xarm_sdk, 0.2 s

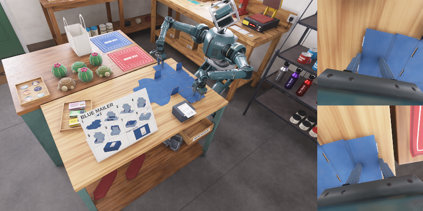R 508 -204 22, -1 7 -100, -3 -100 -7, 51. L 519 294 22, 1 -7 -100, -1 -100 7, 52. Base. Camera 1426 1004 1054, -42 -55 -72, -82 57 4
right.set_servo_cartesian([508.2, -203.6, 21.9, -175.8, 0.5, -1.5])
right.set_gripper_position(395)
left.set_servo_cartesian([519.0, 293.5, 21.9, 176.0, -0.5, -0.8])
left.set_gripper_position(400)
base.move(0.0, 0.0, 0.0)

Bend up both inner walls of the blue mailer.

right.set_servo_cartesian([507.5, -193.6, 37.9, -174.6, 0.6, -1.2])
right.set_gripper_position(383)
left.set_servo_cartesian([518.8, 283.9, 36.9, 174.8, -0.5, -1.1])
left.set_gripper_position(389)
base.move(-0.1, 0.1, 0.0)
